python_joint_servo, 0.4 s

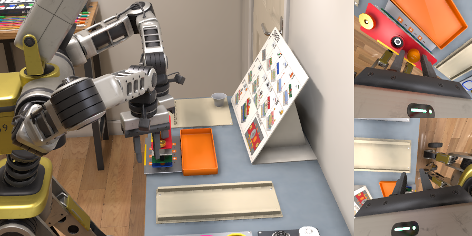R joints 145 48 -128 132 -60 74 146, 303 -179 157, 0 0 -100, -98 -21 0, 34. L joints 107 25 -100 116 -78 82 -67, 345 45 100, 1 1 -100, 40 -91 0, 43. Torso joints 371. Base. Camera 306 -1413 912, 5 88 -47, 100 -9 -5
right.servo_j([2.527, 0.833, -2.232, 2.311, -1.041, 1.285, 2.545])
right.gripper.move(0.034)
left.servo_j([1.866, 0.432, -1.741, 2.022, -1.357, 1.422, -1.175])
left.gripper.move(0.043)
torso.move(0.371)
base.move(0.000, 0.000, 0.000)

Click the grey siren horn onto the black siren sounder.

right.servo_j([2.526, 0.833, -2.233, 2.313, -1.042, 1.284, 2.546])
left.servo_j([1.906, 0.435, -1.697, 2.003, -1.295, 1.470, -1.192])
